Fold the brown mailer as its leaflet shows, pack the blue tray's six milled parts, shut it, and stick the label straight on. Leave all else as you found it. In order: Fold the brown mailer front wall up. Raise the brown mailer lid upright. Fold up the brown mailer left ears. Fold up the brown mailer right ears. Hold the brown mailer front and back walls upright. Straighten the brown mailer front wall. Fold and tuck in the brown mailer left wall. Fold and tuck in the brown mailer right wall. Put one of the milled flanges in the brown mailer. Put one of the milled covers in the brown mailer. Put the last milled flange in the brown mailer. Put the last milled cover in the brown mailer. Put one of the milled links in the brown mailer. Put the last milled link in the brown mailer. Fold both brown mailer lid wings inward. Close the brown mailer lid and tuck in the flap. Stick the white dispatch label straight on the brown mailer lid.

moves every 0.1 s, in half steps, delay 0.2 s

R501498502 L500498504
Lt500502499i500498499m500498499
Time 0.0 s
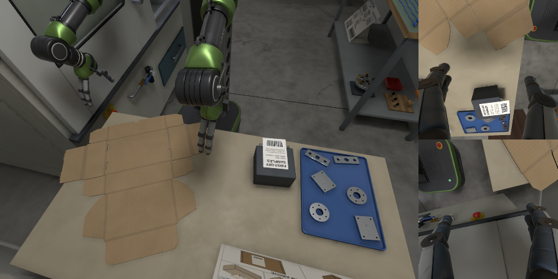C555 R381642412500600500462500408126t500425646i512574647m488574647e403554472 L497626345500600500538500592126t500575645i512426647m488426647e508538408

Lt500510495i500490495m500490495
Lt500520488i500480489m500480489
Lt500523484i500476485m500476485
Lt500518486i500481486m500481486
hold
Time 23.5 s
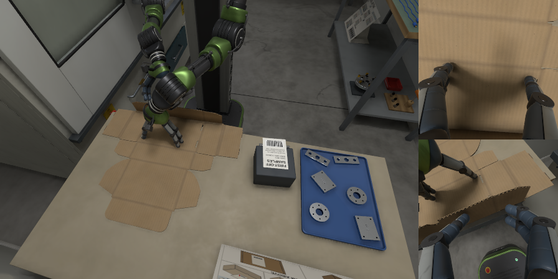C555 R437650408478575438415516550063t500458646i512538647m488538647e426611537 L446663365496598479403501523126t500575646i512432649m488424646e513607444

R498466537t500503500 L503468503t500495501i500498499m500506502
R495470521 L503466503t500497501i500497499m500503501
R498484512 Lt500505498i500494498m500497499
hold
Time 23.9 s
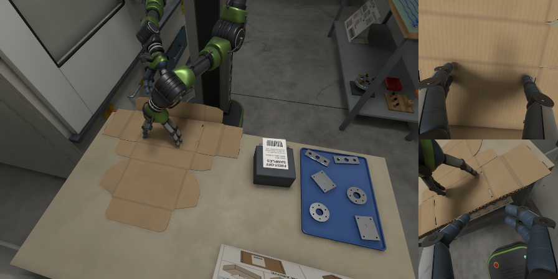C555 R438646415485573433416526548061t500459646i512538647m488538647e427607546 L446660365497598480403502523122t500570647i512431649m488429647e513607444

L501496502
hold
hold
hold
R477470481495492519500t500492500i500509500m500509500 L506498504502492499500t500491500i500508500m500509500
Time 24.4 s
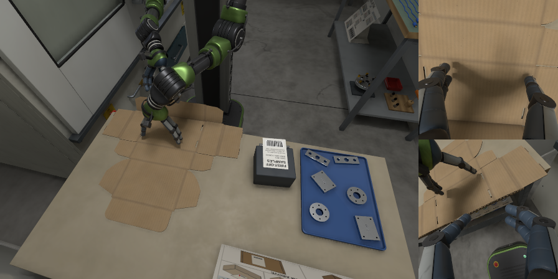C555 R437645416485573433416526548060t500460646i512538647m488538647e427606548 L446658365497598480403502524126t500575645i512426647m488427646e513607444

R452442461491484542500t500484500i500517500m500517500 L511498506504486499500t500488500i500512500m500512500
R436428441484476562500t500477500i500523500m500523500 L513498510505480496500t500489500i500511500m500512500
R432434432481472572500t500483499 L513500510505480496500t500489499i500510499m500511499
R438442430478466575500 L513498510505480496500t500495500i500502500m500500499
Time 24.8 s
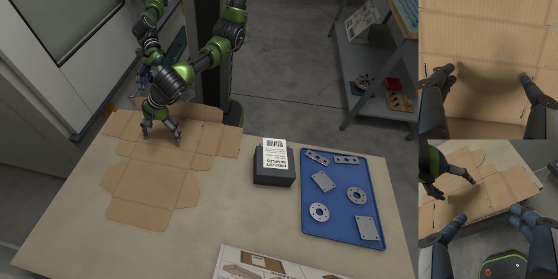C555 R432639411478567429410514541083t500449646i512549647m488549647e429608545 L447658366499598481402503518112t500565646i512436647m488437647e513607444

R446448429478462575500 L513498510506480498500t500492501i500505501m500506501
R456450431478460575500 L513498510506478498500t500497500i500502500m500504500
R464452435477458573500 L511498511504478499500t500497499i500503499
R471456438477456573500 L511496511504480499500t500499499i500502499
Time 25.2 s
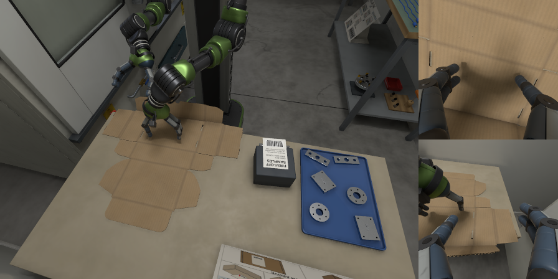C555 R420628398468544416406474522109t500436645i512562647m488562647e433612535 L449658367504599484400505506096t500556646i512443648m488444647e514608446

R478458440477454573500 L509496512504480499500t500498500m500502500
R485462446478452571500 L511498511504480499500t500500501i500502500m500500501
R491466450480452570500 L509498512504478500500m500499500
R495470455480450568500 L509496512504478500500m500499500
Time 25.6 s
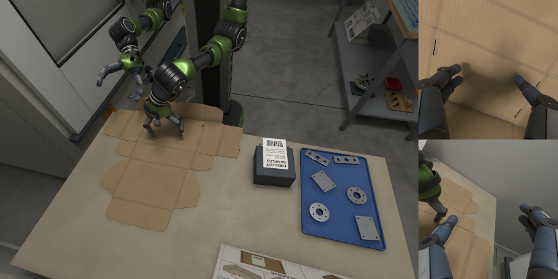C555 R415619385482517403427431502109t500436645i512562647m488562647e433615521 L451658369507599488401506491090t500554646i512446647m488447647e515609448

R497476460480448568500 L507496512504478500500
R498480467480446568500 L507496512503480501500t500500499
R497486471481446568500 L507496512503480501500
R496494474481444568500 L509498512503480501500
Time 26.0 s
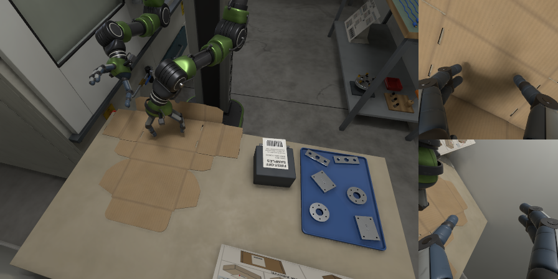C555 R414614378506503400458409494109t500436645i512562647m488562647e432616513 L453657371508599491402506479091t500554646i512446647m488447647e515609449

R493500477483444565500 L506498510503478501500
R486508480482442563500 L506496510503478503500
R480514482484440562500 L504496511503478503500
R470520479486438562500 L505498513503480503500
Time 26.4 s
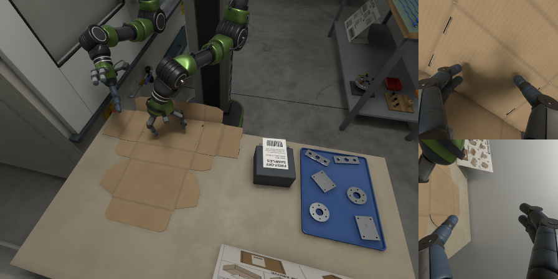C555 R414614373539502408500400498109t500436645i512562647m488562647e428617502 L454657373508600494406505467091t500554645i512446647m488447647e516610451

R460526470487438559500 L505498513503480503500
R451532446490446547500 L505498513503480503500
R447536420496456534500 L504498511501478504500
R455538397503474518500 L503500512501480504500
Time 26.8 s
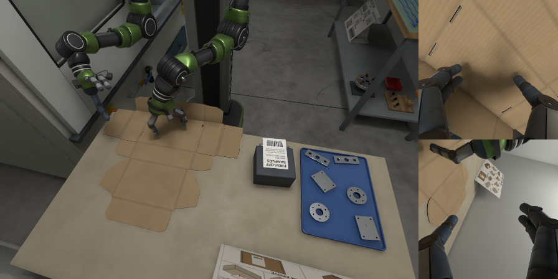C555 R409618369568515428535407514109t500436645i512562647m488562647e419614487 L454657375506600497411504455091t500554645i512446647m488447647e517611453

R468540386509490505500 L503500514501480504500
R479550388511500496500 L504502516502480506500
R486560394510504494500 L505504517502480506500
R492576415507504497500 L505508517500484506500
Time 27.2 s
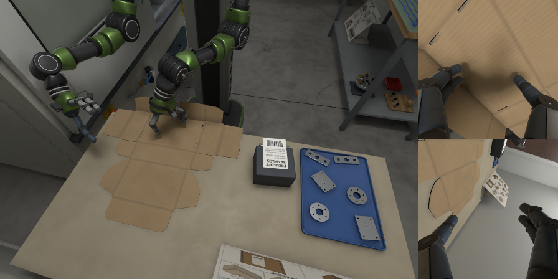C555 R400626350577522440540410519109t500436645i512562647m488562647e407605465 L455657377504600499417503444091t500554645i512446647m488447647e519612455

R496586435506504500500 L505514519500486504500
R500574461505504502500 L505514517
R502542482
hold
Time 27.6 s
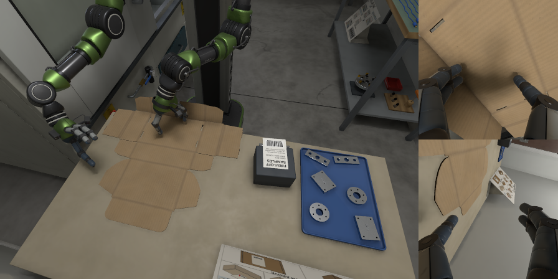C555 R398640335578523441538408514109t500436645i512562647m488562647e400591448 L455659380501600500424501436091t500554645i512446647m488447647e521613459

hold
hold
hold
hold
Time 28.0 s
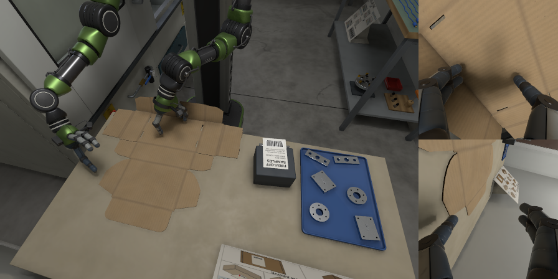C555 R398643334577524440539409513109t500436645i512562647m488562647e399587443 L455659380501600500424501435091t500554645i512446647m488447647e521613460

hold
R503496503
hold
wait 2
L503516501
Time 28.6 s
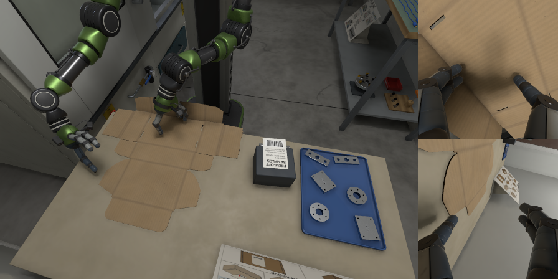C555 R398643334576524440539409513109t500436645i512562647m488562647e399587444 L455659380501600500424501435091t500554645i512446647m488447647e521613460

L503530501498500501500
L502524506486500503500
L503506507472498507500
L504500511462500508500m500501500
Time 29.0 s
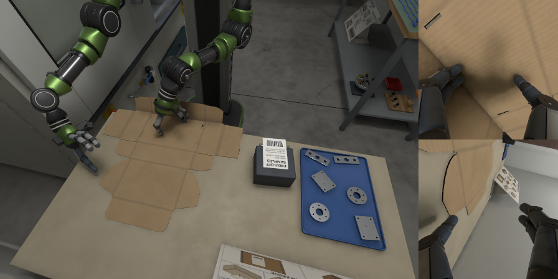C555 R398643334576524440539409513109t500436645i512562647m488562647e399587444 L455662380500600499424500435091t500554645i512446646m488446646e522614460

L505498513461500509500i500502500
L504500509471500507500m500502501
L502504506485500506500m500502501
Lt500499501
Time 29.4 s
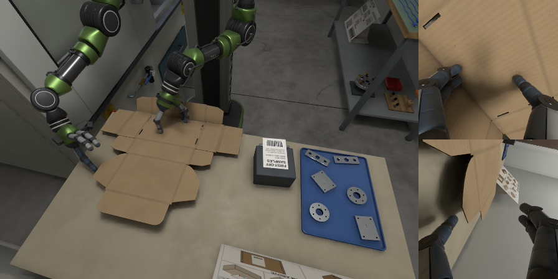C555 R398643334576524440539409513109t500436645i512562647m488562647e399587444 L456661381497597478425483437091t500555645i512446646m488446646e528616469

Li500502501m500502501
hold
R507498502
R529498497 Lm500503502
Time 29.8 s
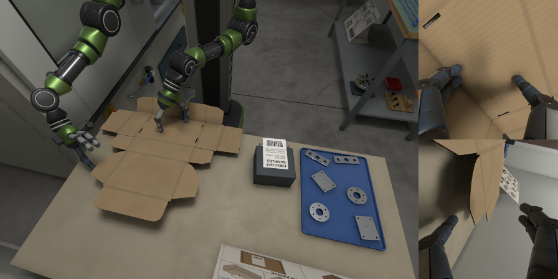C555 R398643334576524440539409513109t500436645i512562647m488562647e399587443 L456661381496597476425481437091t500554646i512446646m488446646e529616470

R554498489
R571498485
R578498484 Lt500498500i500502500m500504500
R578498484 Lt500494500i500505500m500506500
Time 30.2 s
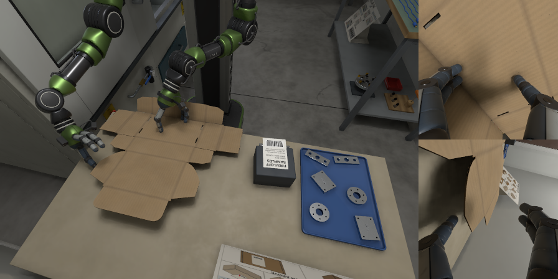C555 R406643332576524440539409513109t500436645i512562647m488562647e403589444 L455660381496597476425481437090t500554646i512447647m488446647e529616470

R573496484 L502510499501500502500t500489500i500508500m500510500
R553490492 L501514497511500500500m500509501
R529484502498500501500 L500522494525500497500t500496500i500505501m500505501
R509478505 L497528493536500492500t500501500i500502501m500502501
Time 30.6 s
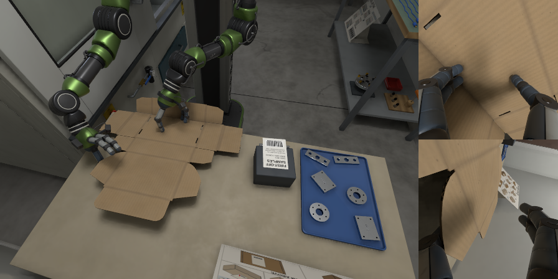C555 R417643330576524440539409513110t500435645i512562647m488562647e408591444 L456661381496597477424482437082t500548646i512449646m488449646e529616470

R506474509496500501500 L497532493538500492500t500503500i500500501m500501501
R507454519490498506500t500501501 L499528496526500494500t500504500m500501500
R511434534481494512500t500502501 L501524502514500499500t500506500i500500501m500500501
R516420552476492516500 L502522506504500500500
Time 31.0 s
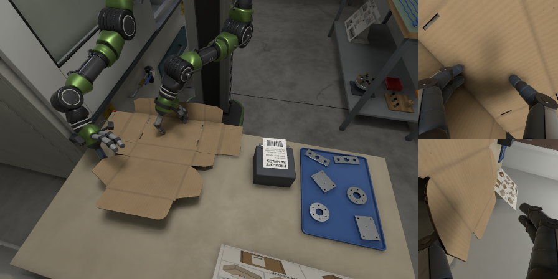C555 R420639331576524440540409514111t500434645i512562647m488562647e410594447 L455662380500600497424498435080t500546645i512449647m488448646e523614462

R520416563474492517500t500504502
R522422573474492517500t500505502 Lt500507500i500499500
R525430580474492517500t500506502 Li500499500
R526440589474492517500t500507501
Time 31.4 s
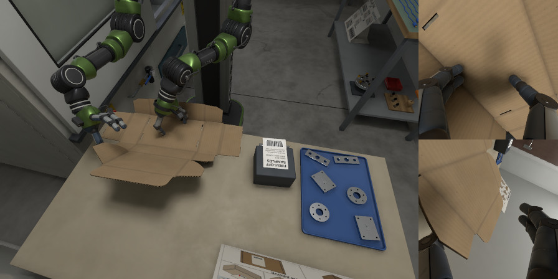C555 R422626340576524439548417527113t500432645i512562647m488562647e414603459 L455662380500600500424500435080t500546645i512449647m488448647e521613459

R529450594474490517500
R529460600474490515500t500506501
R529470607474490515500 Lt500507500m500499500
R529484611474492515500t500505501
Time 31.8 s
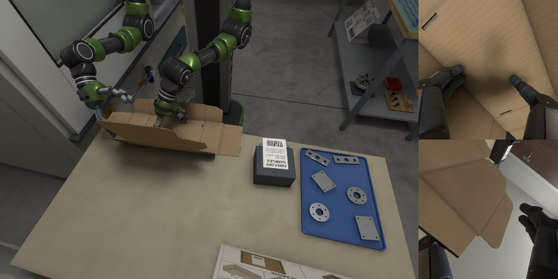C555 R426616356576523439555428541110t500435645i512562647m488562647e419611474 L455662380501600500424500435082t500547645i512448647m488448647e521613459

R527494601477494513500
R509500529493498503500
R489504446512502491500
R475514387525504482500 Lm500499500
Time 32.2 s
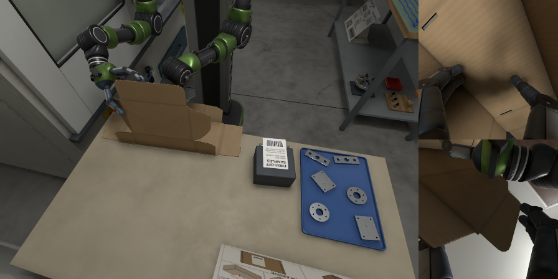C555 R431613374576521439560440553107t500439646i512562647m488562647e426616495 L455662380501600500424500435084t500550645i512449646m488448646e521613459

R469530372531506479500t500499500
R469544379531508479500
R471554389531510481500t500498500
R474566401531510481500t500498500
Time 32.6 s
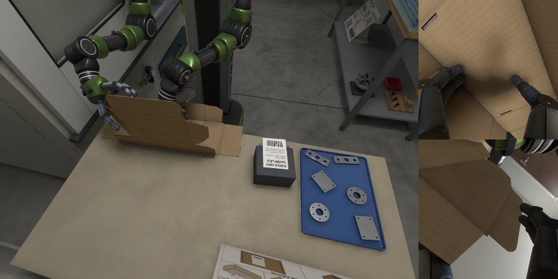C555 R426618353577522440553425541106t500439646i512562647m488562647e419610474 L455663380501600500424500435085t500550645i512448646m488448646e521613459

R477576408531510481500
R479588420531510481500t500498499
R480590433529510482500
R488566458521508487500
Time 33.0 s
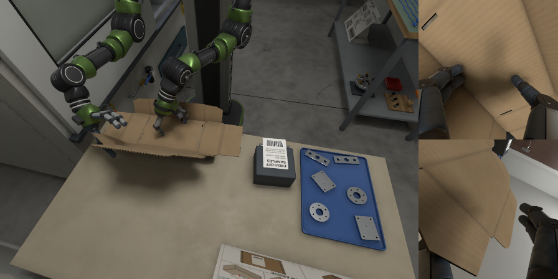C555 R421631336577523441544413523108t500437646i512562647m488562647e413600455 L455663380501600500424500435085t500550645i512448646m488448646e521613459

Rt500499500 L505516507
L505488507
R501502502501502502500 L505462507
L501456504
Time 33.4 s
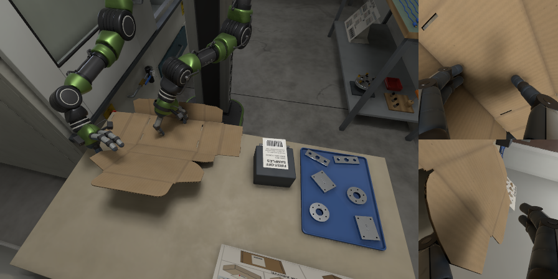C555 R419639330577524440539409514110t500435645i512562647m488562647e410594447 L455662380501600500424501435086t500552645i512448646m488448646e521613459

R501498504 L501470502i500499500
hold
hold
hold
